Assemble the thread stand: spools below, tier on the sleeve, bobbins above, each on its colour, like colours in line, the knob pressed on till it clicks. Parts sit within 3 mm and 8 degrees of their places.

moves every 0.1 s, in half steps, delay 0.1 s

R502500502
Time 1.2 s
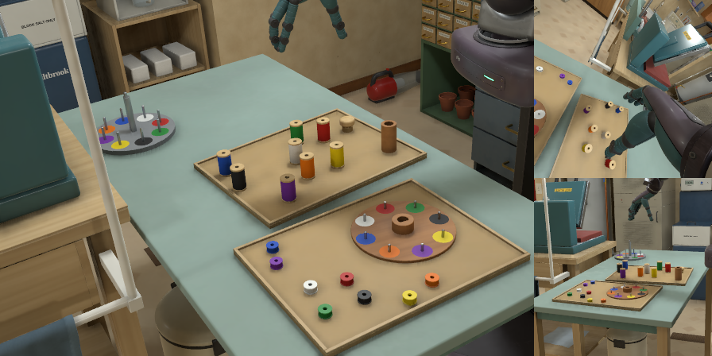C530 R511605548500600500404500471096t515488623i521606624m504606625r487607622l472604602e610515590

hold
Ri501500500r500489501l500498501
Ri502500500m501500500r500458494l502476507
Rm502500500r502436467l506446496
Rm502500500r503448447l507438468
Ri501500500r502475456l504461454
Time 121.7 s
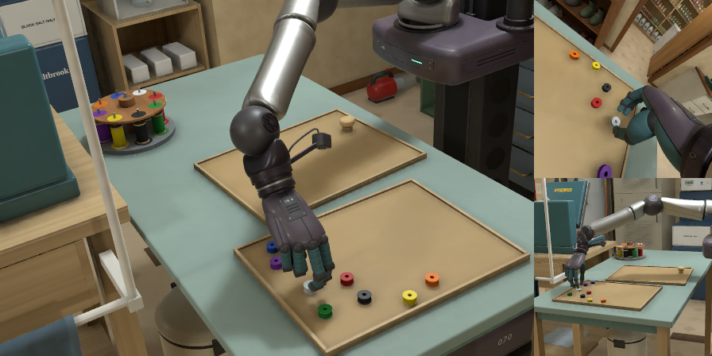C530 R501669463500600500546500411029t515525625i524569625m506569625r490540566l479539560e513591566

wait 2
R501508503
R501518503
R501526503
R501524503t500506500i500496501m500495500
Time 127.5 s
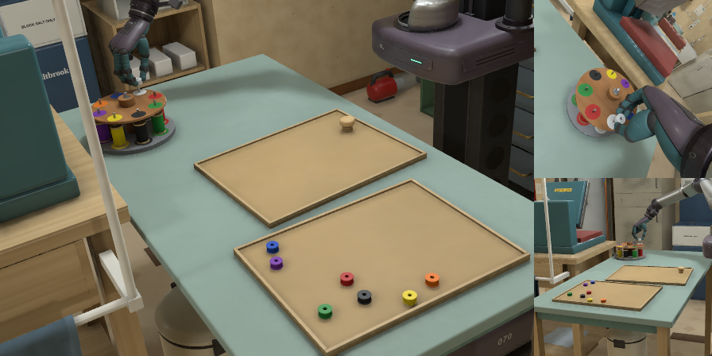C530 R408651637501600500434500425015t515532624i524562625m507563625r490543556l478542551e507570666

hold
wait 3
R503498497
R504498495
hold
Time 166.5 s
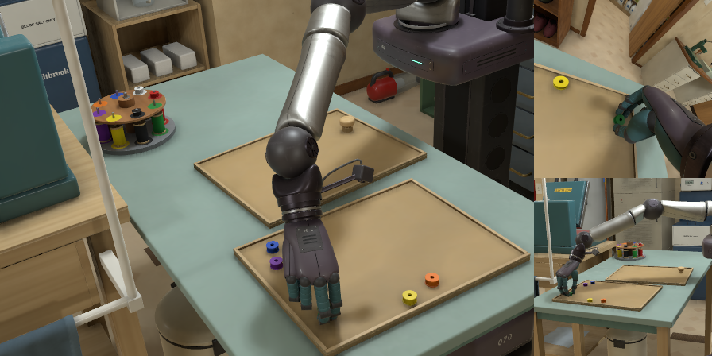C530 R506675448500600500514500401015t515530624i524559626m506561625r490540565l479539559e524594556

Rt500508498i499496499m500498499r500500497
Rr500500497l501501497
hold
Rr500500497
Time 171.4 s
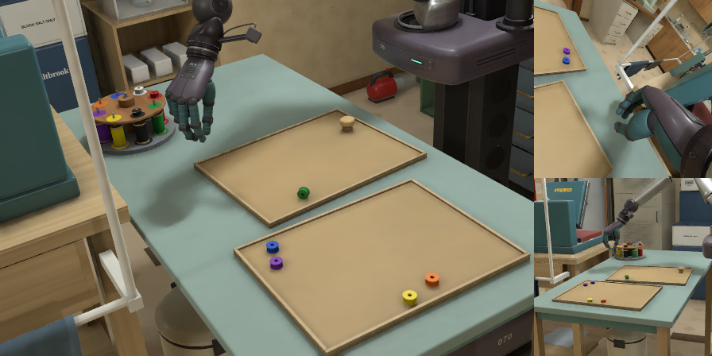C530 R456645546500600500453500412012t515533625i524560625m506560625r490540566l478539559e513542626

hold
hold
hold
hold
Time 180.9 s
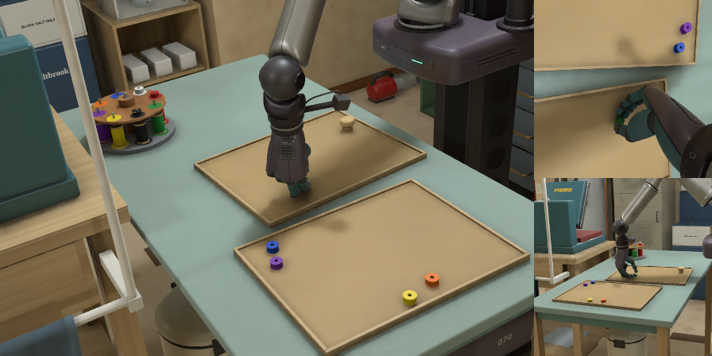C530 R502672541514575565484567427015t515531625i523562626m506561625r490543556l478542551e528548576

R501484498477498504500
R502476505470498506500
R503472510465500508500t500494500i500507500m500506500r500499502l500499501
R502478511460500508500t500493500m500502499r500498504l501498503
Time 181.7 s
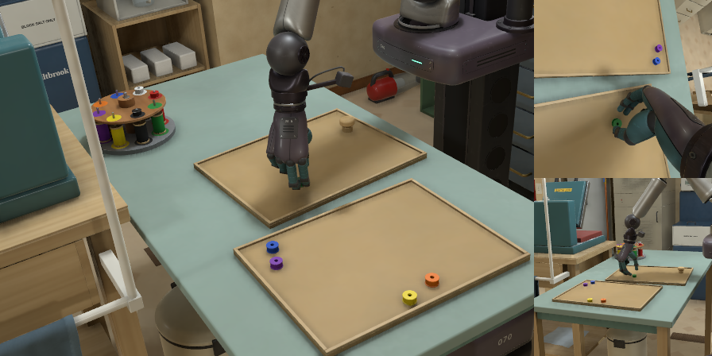C530 R503669541507593536481536409029t515525625i523569626m506569625r490540562l478540556e525539595

R503498520453500510500r500500502
R506500519453500510500r500500502l500500502
R504498519456502509500
R504498512467502507500
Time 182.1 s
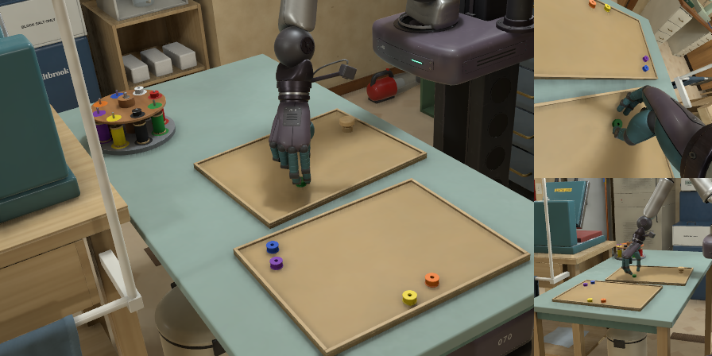C530 R503669542503599514480514403029t515525625i524569626m506569625r490541565l478540558e518540609

R502496507l501500501
hold
hold
hold
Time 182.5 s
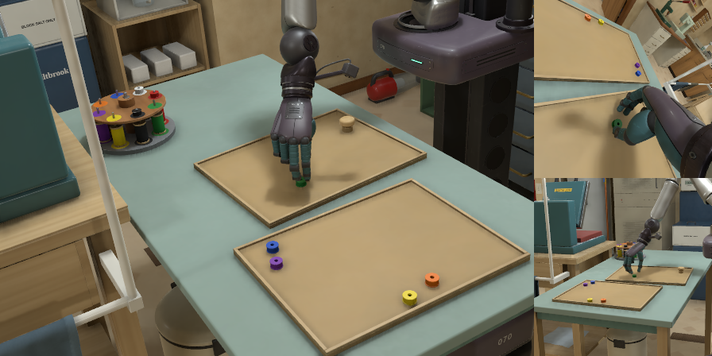C530 R503669543500600500479500402029t515525625i524569626m506569625r490541566l479539559e512544620

hold
hold
hold
R500500500
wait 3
R501496503500490500500
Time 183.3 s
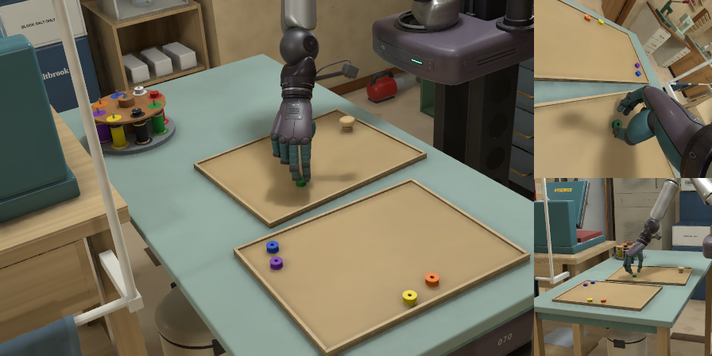C530 R503669543500600500479500402029t515525625i524569626m506569625r490541566l479539560e511545620

R499496502500480500500
R497494503500468500500
R494496504500460500500
R493496506500454500500
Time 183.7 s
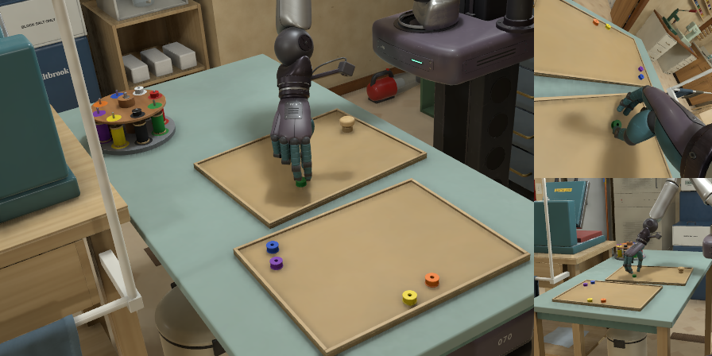C530 R503669543500600500490500400029t515525625i524569626m506569625r490541566l479539560e510547624

R493498508500452500500
R493500506498454499500
R493502506498460499500
R496506505498468499500
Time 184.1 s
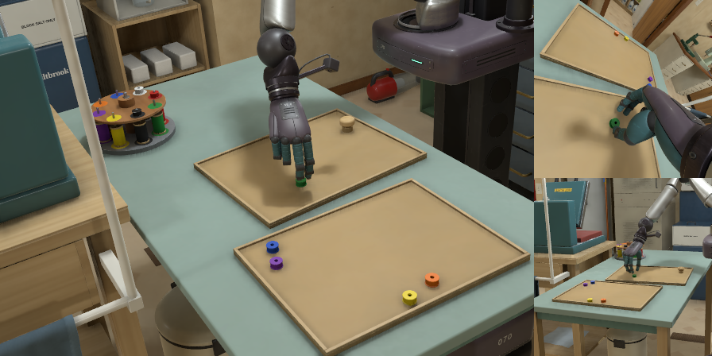C530 R501669544500600500519500402029t515525625i524569626m506569625r490541566l479539560e503558635

R499508504500478500500
hold
hold
hold
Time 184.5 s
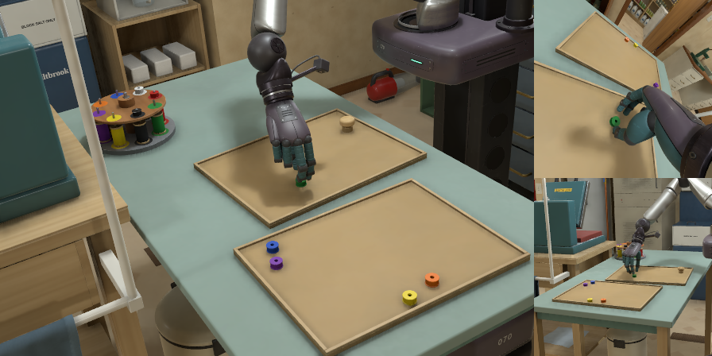C530 R501670544500600500528500404029t515525625i524569626m506569625r490541566l479539560e501561637

hold
R500510500
R499520502
R499526502
R501524503t500506500i500493500m500495500
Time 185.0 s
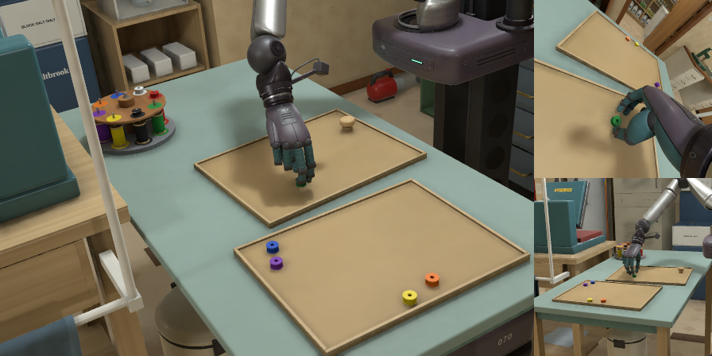C530 R501672544500600500528500404029t515525625i524569626m506569625r490541566l479539560e500562636

R502518501
R502512501i500493500m500495500
Rt500505500m500495500
Rt500504499i499496499m500498499
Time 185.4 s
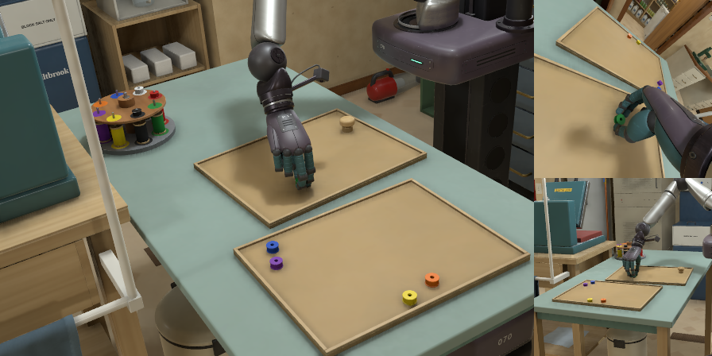C530 R501675544500600500528500404018t515530625i524562626m506564625r490541566l479539560e499565636

Rt501509497i499494498m500497498r500500498l500500498
Rt501513496i499493498m500496498r500500497
Rl501500497
Ri499493498m500495499r500500497
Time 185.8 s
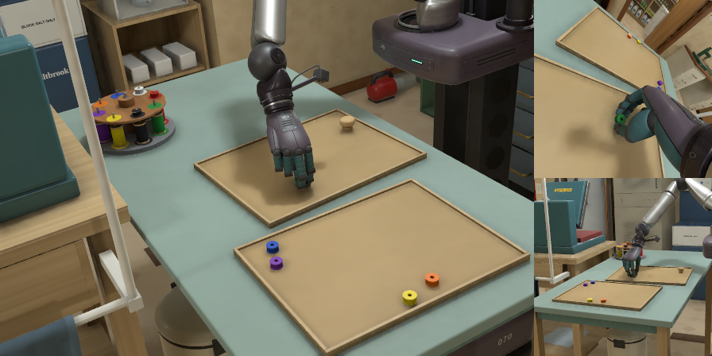C530 R501675544500600500528500404014t515532624i524560626m506562625r490541563l479540557e499565636

R501500503m500494498r500500497l501501498
Rl500500498
R501486503r500500497l500500498
R501462503500504500500
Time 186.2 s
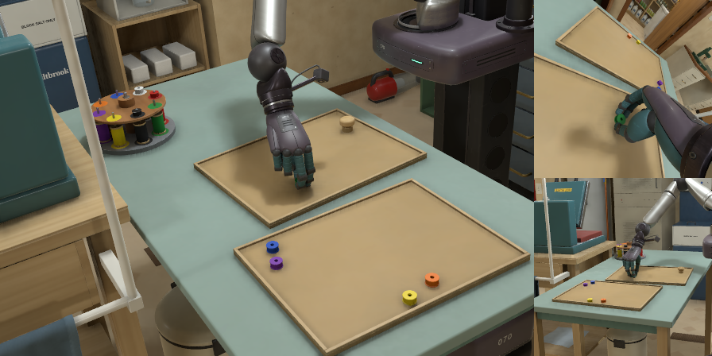C530 R501675544500600500528500404014t515532624i524560626m506562625r490541561l479540555e499565636

R495426507499514502500m500495498r500501497l500501498
R489394513500526500500
R470378527500534500500
R451380545500540500500t502512497r500501498l500501498
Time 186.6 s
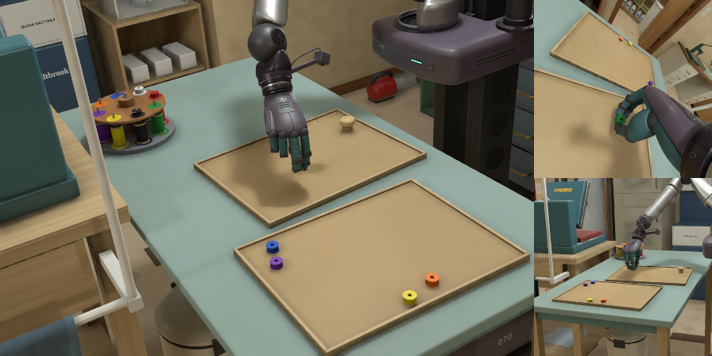C530 R499660546500600500517500401014t515532624i525560626m506562625r490541558l479541553e506553639

R428400565500540500500
R412428580500542500500
R399456590500542500500
R393478596500542500500t502510497r499501500
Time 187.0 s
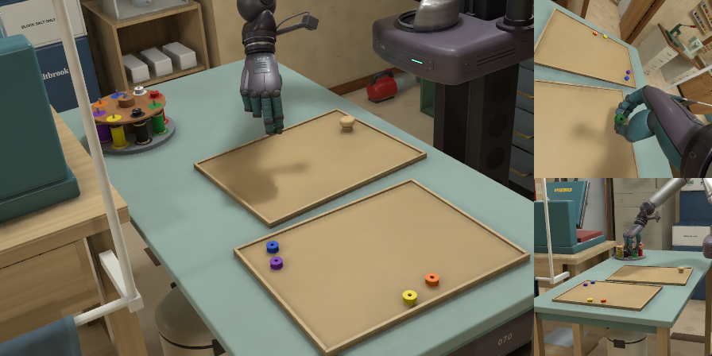C530 R488648555500600500497500400014t515532624i525560626m506562625r490542556l478542551e515545646

R390490599500542500500m500496498
R389496601500540500500t502509497i498494498
R389498601500540500500
R391500600500540500500t502510497
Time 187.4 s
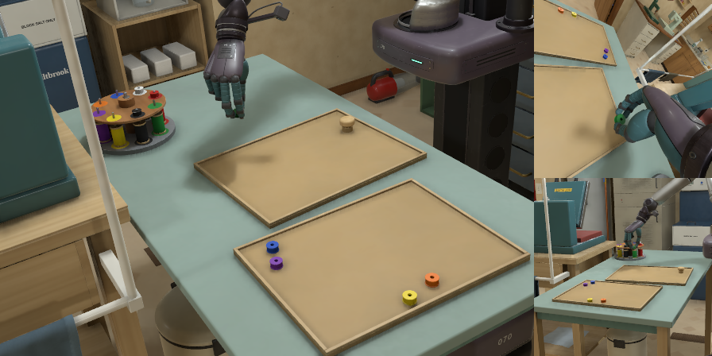C530 R468646573500600500472500404014t515532624i524560626m506562625r490543556l478542551e520544656

R390498599500542500500t502512497i499493498
R390498599502542501500m500496499
R390498599502542501500
R390500599502542501500
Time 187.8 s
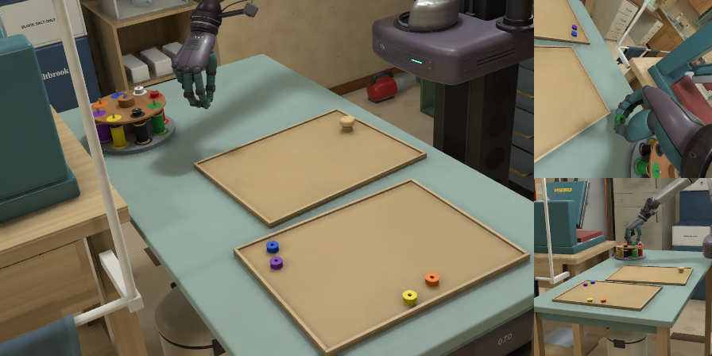C530 R450646589500600500450500413014t516532624i524560626m506562625r490543556l478542551e520546659

R390500599499542502500
R390502599499540502500
R396508593499538502500t501510497
R408514585502532501500
